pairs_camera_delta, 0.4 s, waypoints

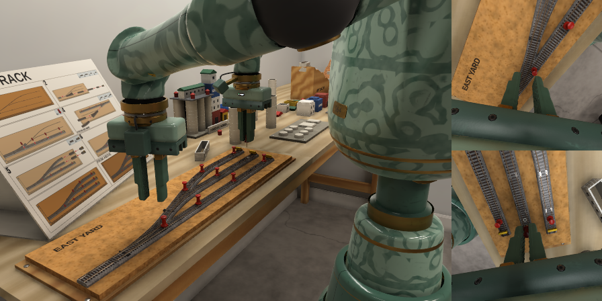R 52 -36 918, 2 95 31, -83 -16 53, 9. L -118 67 602, 2 95 32, 97 5 -22, 21. Base. Camera 318, -3 -95 -31

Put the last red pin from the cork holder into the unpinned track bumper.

R: position x=+3 y=+15 z=+2 rotation rx=+0.0 ry=-0.7 rz=-0.4 grip=-9 | L: position x=+0 y=+0 z=+0 | base forward=+0 left=+0 turn_left=+0.0
